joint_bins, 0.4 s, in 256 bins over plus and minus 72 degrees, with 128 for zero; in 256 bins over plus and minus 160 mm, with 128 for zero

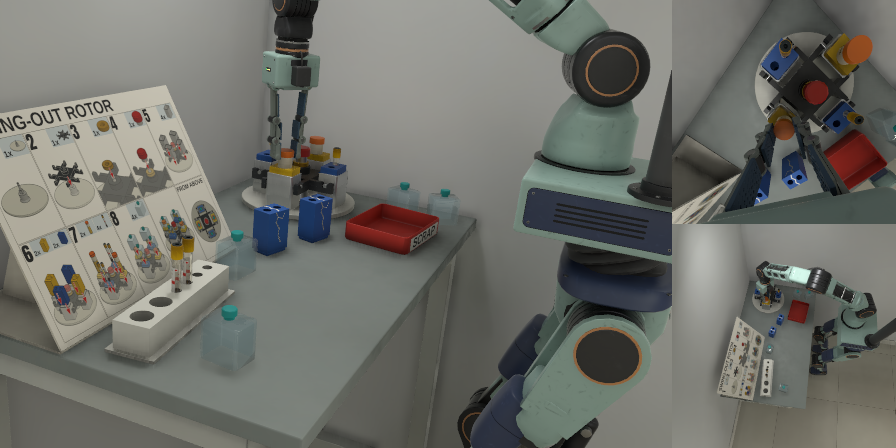R joints -15 51 -40 85 36 58 0, 588 -108 136, 0 0 -100, -57 -82 0, 31. Torso joints 399. Base. Camera -4 1139 468, 33 -88 -33, -92 -38 9

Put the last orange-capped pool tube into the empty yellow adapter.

128 128 128 128 128 128 128 78 128 128 128 128
